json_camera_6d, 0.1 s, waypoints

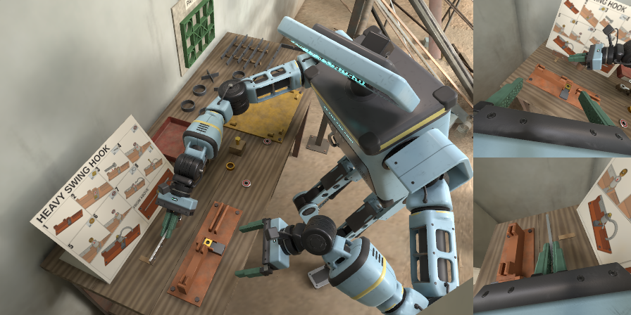R -210 226 1002, -32 95 -4, -93 -30 23, 6. L 16 238 858, -82 31 49, 9 -77 63, 110. Base. Camera 1001, 1 -64 -77
{"right": {"position": [-0.210, 0.226, 1.002], "rotation": [-0.208, -0.114, -0.971, -0.926, -0.297, 0.234], "gripper": 0.006}, "left": {"position": [0.016, 0.238, 0.858], "rotation": [-0.568, -0.558, -0.604, 0.087, -0.771, 0.631], "gripper": 0.110}, "base": [0.000, 0.000, 0.000]}

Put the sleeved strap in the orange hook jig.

{"right": {"position": [-0.152, 0.234, 0.963], "rotation": [-0.215, -0.107, -0.971, -0.925, -0.296, 0.238], "gripper": 0.000}, "left": {"position": [0.016, 0.239, 0.857], "rotation": [-0.569, -0.558, -0.604, 0.087, -0.771, 0.631], "gripper": 0.110}, "base": [0.000, 0.000, 0.000]}
